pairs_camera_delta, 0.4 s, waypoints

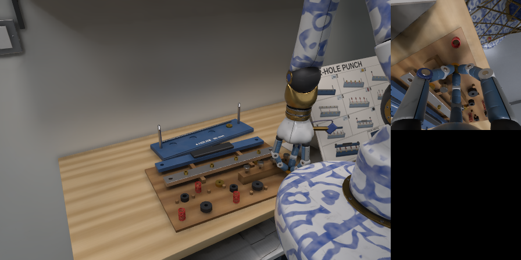R 260 99 773, 3 89 45, -54 40 -74, 9, tips 0 -12 145, 10 7 145, -11 7 145. Base. Camera 488, -4 -90 -44

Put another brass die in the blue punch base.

position x=-25 y=-69 z=+0 rotation rx=-0.4 ry=-0.8 rz=-0.5 grip=-3 thumb thumb_x=+0 thumb_y=+19 thumb_z=-12 index index_x=-23 index_y=-13 index_z=-17 middle middle_x=+24 middle_y=-15 middle_z=-18 | base forward=+0 left=+0 turn_left=+0.0
